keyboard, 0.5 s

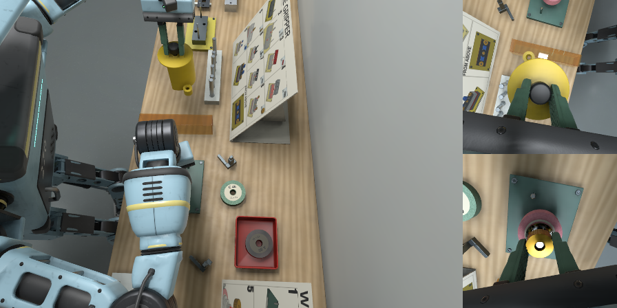R -129 683 250, 0 100 0, -93 0 -36, 34. L -130 523 527, -1 94 -35, -100 0 1, 27. Camera 777, 2 91 42, 100 -3 0

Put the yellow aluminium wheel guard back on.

R> r1 q23 z10 L> x27
